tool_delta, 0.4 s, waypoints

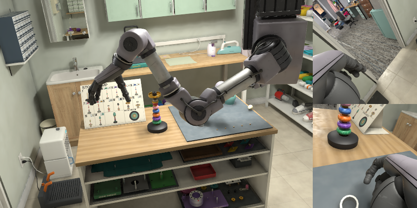R 230 837 1630, -18 93 -33, -83 4 55, 29, tips 16 16 109, 24 76 110, 5 44 75, -11 40 66, -27 38 59. L -183 366 892, 0 100 0, 98 0 -18, 96, tips 15 12 123, 26 -105 124, 5 -106 125, -16 -106 122, -40 -102 103. Base. Camera 901, -3 41 91, 100 8 0

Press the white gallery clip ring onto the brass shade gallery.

R502500511500500500500t500500500i500499500m500500499r500500500l500500500 L500500500 B500500500
